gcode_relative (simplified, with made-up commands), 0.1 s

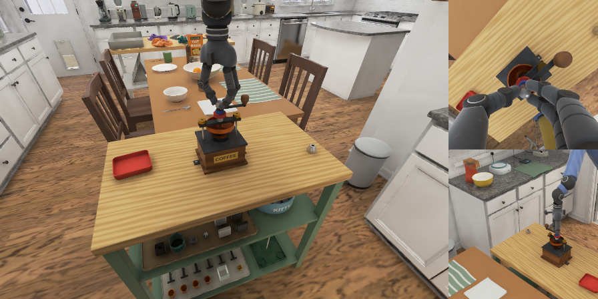R 765 -16 240, 0 0 -100, -50 -87 1, 10, tips 0 -17 174, 15 13 176, -15 18 177. Base. Head -3 38. Camera 143 -7 526, 79 -3 -62, -4 -100 0

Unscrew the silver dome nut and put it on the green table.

G91 G1 X-0.6 Y0.8 Z-0.6 A0.1 B0.0 C10.2 S0.0
